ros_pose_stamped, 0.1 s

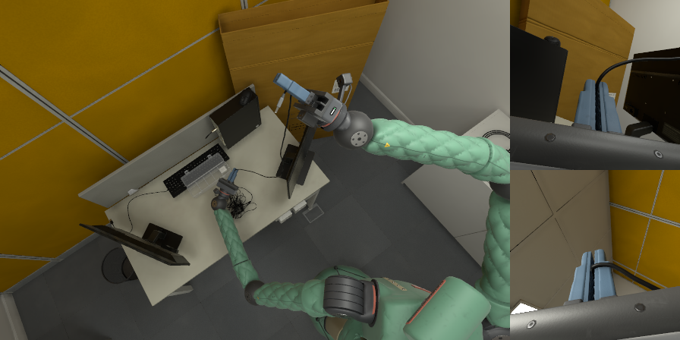R 475 536 1300, 14 81 57, 52 43 -74, 3. L 596 809 259, 88 -32 36, -34 -94 0, 3. Camera 108 476 1830, 31 14 -94, 19 -98 -8
right_pose: {position: {x: 0.4752, y: 0.5357, z: 1.3001}, orientation: {x: -0.459, y: -0.067, z: -0.271, w: 0.843}}
right_gripper: {position: 0.0027}
left_pose: {position: {x: 0.5958, y: 0.8093, z: 0.2588}, orientation: {x: 0.558, y: -0.097, z: 0.811, w: 0.142}}
left_gripper: {position: 0.0028}

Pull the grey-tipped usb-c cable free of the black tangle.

right_pose: {position: {x: 0.4741, y: 0.5353, z: 1.3004}, orientation: {x: -0.459, y: -0.067, z: -0.272, w: 0.843}}
right_gripper: {position: 0.0000}
left_pose: {position: {x: 0.6047, y: 0.8095, z: 0.2607}, orientation: {x: 0.554, y: -0.095, z: 0.815, w: 0.142}}
left_gripper: {position: 0.0000}
